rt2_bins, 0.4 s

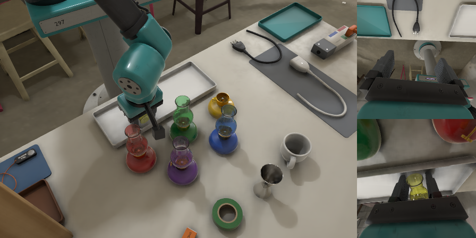R 618 -69 21, -19 -4 -98, 18 -98 0, 40. L 492 309 237, 0 0 -100, 0 -100 0, 94. Camera 1047 -163 599, -53 24 -82, 46 89 -3

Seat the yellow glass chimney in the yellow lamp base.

0 128 128 128 128 128 128 254 128 128 128 128 128 128 0
